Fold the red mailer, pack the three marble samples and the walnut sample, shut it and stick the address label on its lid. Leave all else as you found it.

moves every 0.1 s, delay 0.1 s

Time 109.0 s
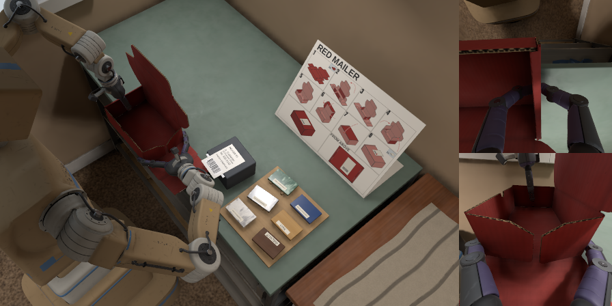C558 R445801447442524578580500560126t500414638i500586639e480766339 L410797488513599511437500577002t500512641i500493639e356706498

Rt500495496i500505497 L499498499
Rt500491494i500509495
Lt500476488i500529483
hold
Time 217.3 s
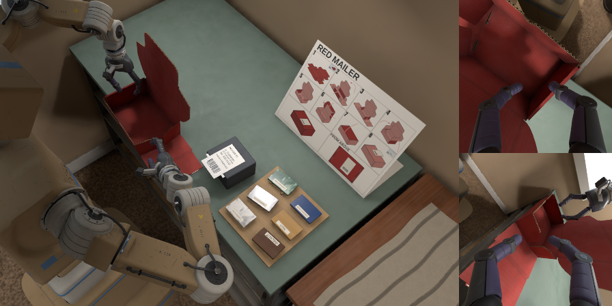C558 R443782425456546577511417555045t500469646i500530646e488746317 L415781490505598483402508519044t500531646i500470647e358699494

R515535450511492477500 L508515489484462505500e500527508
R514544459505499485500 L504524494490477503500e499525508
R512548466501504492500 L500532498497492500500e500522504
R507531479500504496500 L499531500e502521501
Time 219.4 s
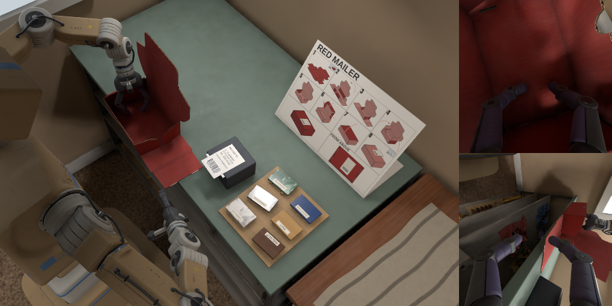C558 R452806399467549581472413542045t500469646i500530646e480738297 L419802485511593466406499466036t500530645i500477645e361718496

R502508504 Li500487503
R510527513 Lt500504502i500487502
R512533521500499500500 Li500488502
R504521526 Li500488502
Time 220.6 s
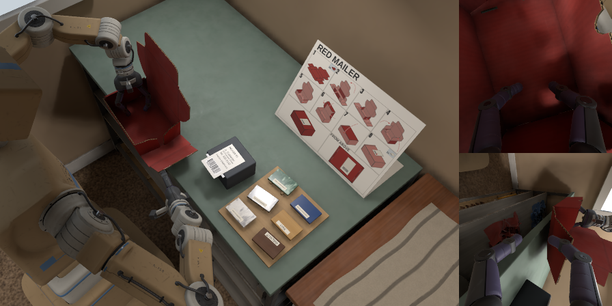C558 R452798413466548581473413540045t500469646i500530647e483744305 L419801485512593466406500466044t500530646i500470646e360718496

R488471540510493510500 Lt500505501
R491479549513492513500
R493487551514493512500i500502500 Li500487502
R494492549512494510500e496525546 Lt500505501
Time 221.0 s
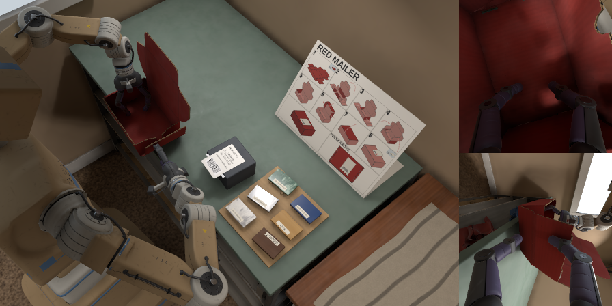C558 R447785431452530583483405525045t500469646i500530647e485753318 L419801486512593466406500466044t500531646i500470646e360718496

R495496537508496506500e496516537
R497498518504499502500i500502500e498507518 Lt500505501
Li500486502
hold
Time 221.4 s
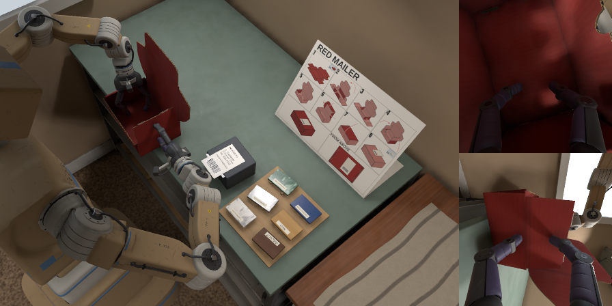C558 R445782446444514582492401511046t500469646i500531647e484760333 L419801486512593466406500466044t500531646i500471646e360718497

Ri500501500 Li500485502
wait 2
Ri500500501
R499500500i500499500
Li500484502
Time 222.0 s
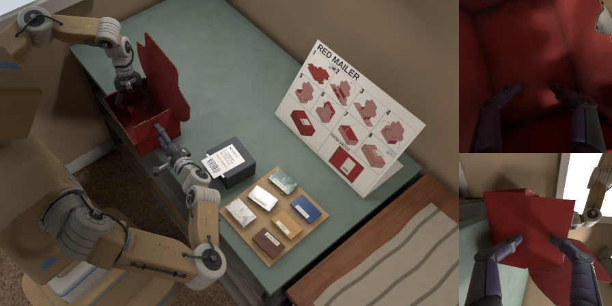C558 R445782446445514582492401511047t500469646i500532647e484760332 L419801486512593466406500466044t500531646i500470646e360718497

hold
hold
R494498504490501494500 Li500484503
R490497508480502487500
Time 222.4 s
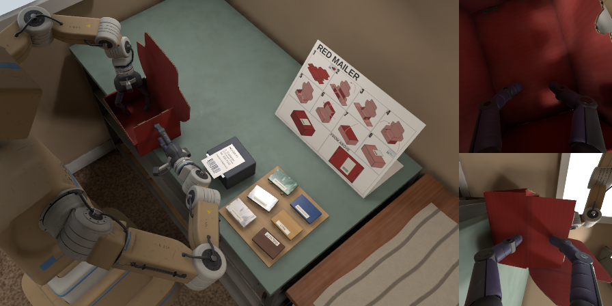C558 R445783446445516582491401514046t500469646i500531647e484760332 L419801485512593466406500466044t500531646i500470646e360718497

R488498510472502480500
R489500510469503476500
R491501510468505473500 Lt500506501
R491503510468506471500e486438594 Li500483502
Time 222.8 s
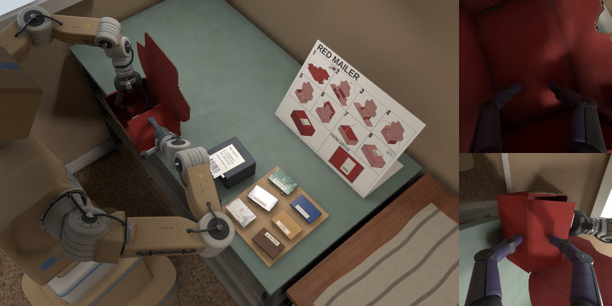C558 R441784450461561568466421551046t500469646i500531646e490748349 L419801486512593466406500466044t500531646i500470646e360718497

R493505509468504471500i500499501e469428593
R494506507469502474500e453428581
R496508505473502479500e446442564 Lt500505502
R497509503479501483500e448461546
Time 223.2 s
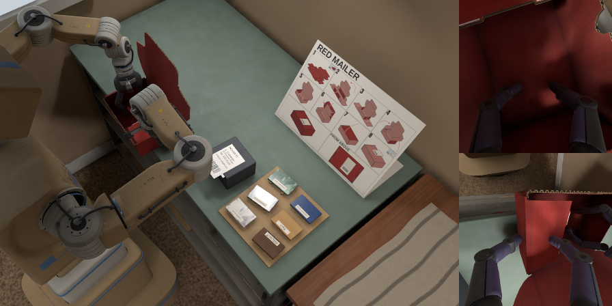C558 R439787453493594535447467578045t500469646i500530647e479721385 L419801486513593466406500466045t500531646i500470646e360718497

R499506501488501490500e465482526
Re486494510
R500500499499500499500 Lt500506501i500485502
hold
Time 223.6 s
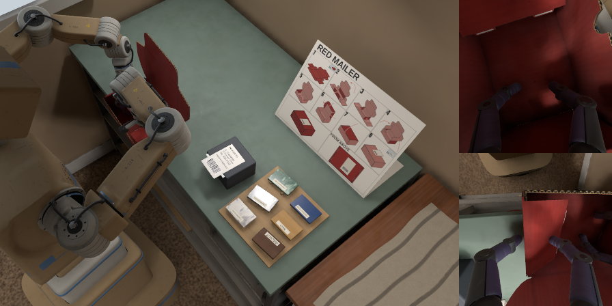C558 R439789453505598520445486582046t500469646i500531647e465710397 L419801486512593466406500466046t500531646i500468647e360718497

R499501499498500499500t500505500 Lt500506501i500486502
R499508499493500496500e481498512
R500514499489500492500t500505500e467495519 Lt500506501
R500517499492500494500t500505500e472498515 Li500487502
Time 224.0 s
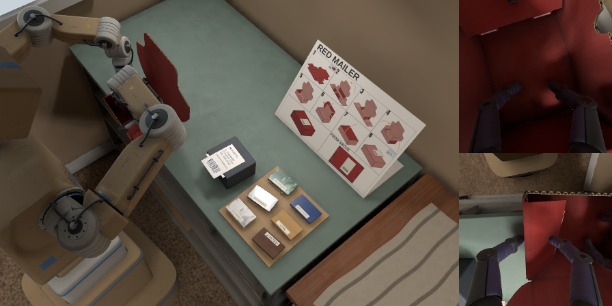C558 R439792453509599514445494583042t500473646i500531647e461709399 L419801486513593466406500466046t500531646i500468647e360718497

R501517498497500497500t500505500e489501506
R502516496t500505500e497503502
R502512496500500500500t500505498i500489497e501502500 Li500488503
R501508497e501502500
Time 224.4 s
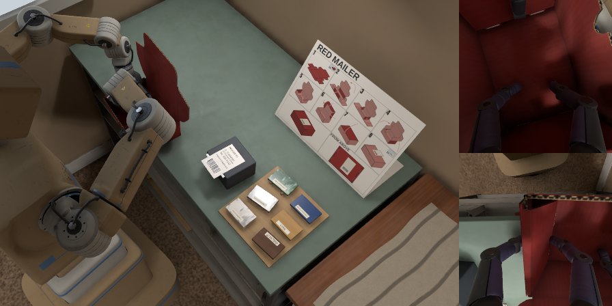C558 R440799452513599509444500583037t500478646i500531647e454709403 L419801486513593466406501466046t500531646i500468647e360718497

R502504497t500504499i500489498e502499499 L498507499
R502501496t500504499i500492499 L499499499
R501500496t500504499i500492498 L500491498
R501498496t500505499i500490498 L501490498t500499500i500490501
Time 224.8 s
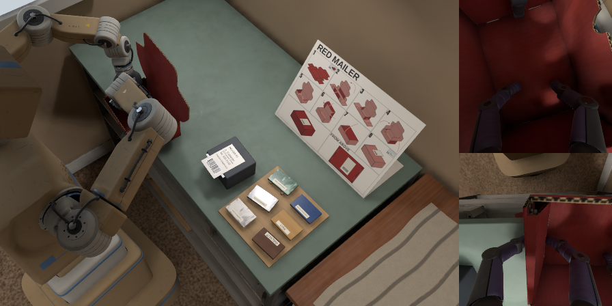C558 R441801451513599508444500583024t500483645i500523645e455709403 L420800486512593466406500466060t500536647i500459649e360717497

Rt500506498i500490497 Lt500496499i500505498
R500497497t500508498i500489498 Lt500495499i500511497
R500497498t500509497i500488497 Li500511498
Rt500510497i500487496
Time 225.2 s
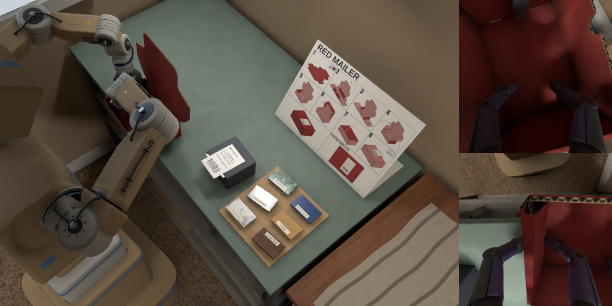C558 R441800451513599509444500583021t500483645i500521645e456708402 L420799486512593466406500466049t500532646i500466647e360716497

Rt500511496i500484495
Rt500512496i500483495
Rt500512495i500482493
Rt500514495i500481493
